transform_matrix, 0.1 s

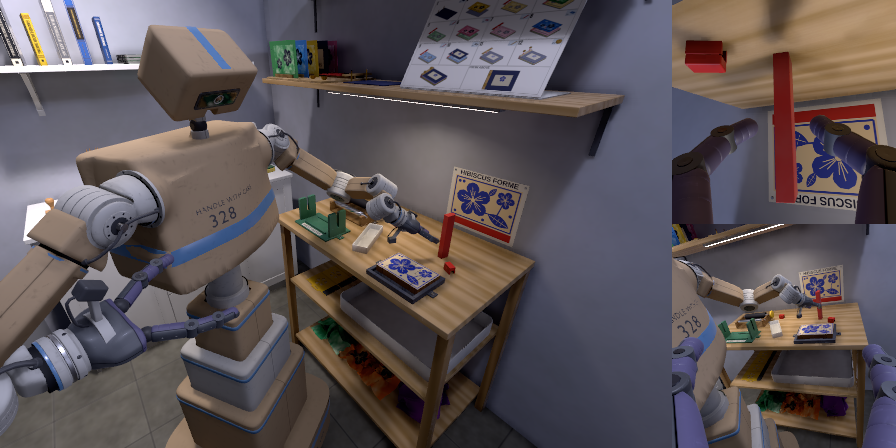R 263 -320 335, 20 98 -7, 95 -22 -24, 126, tips 0 -74 146, 0 74 147. L 543 389 98, 62 53 -58, -65 76 0, 42, tips 0 29 146, 0 -29 147. Base. Camera 597 -592 634, -33 82 -46, 93 37 -1
right matrix: 0.254 0.945 0.204 0.263 0.016 -0.215 0.976 -0.320 0.967 -0.245 -0.070 0.335; gripper: 0.126; thumb: 0.000 -0.074 0.146; index: 0.000 0.074 0.147
left matrix: -0.440 -0.648 0.621 0.543 -0.376 0.761 0.528 0.389 -0.816 -0.001 -0.579 0.098; gripper: 0.042; thumb: 0.000 0.029 0.146; index: 0.000 -0.029 0.147
base: 0.000 0.000 0.000

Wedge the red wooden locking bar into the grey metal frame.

right matrix: 0.256 0.945 0.204 0.263 0.015 -0.214 0.977 -0.320 0.967 -0.247 -0.069 0.335
left matrix: -0.388 -0.732 0.560 0.551 -0.420 0.681 0.599 0.387 -0.820 -0.003 -0.572 0.088; thumb: 0.000 0.030 0.146
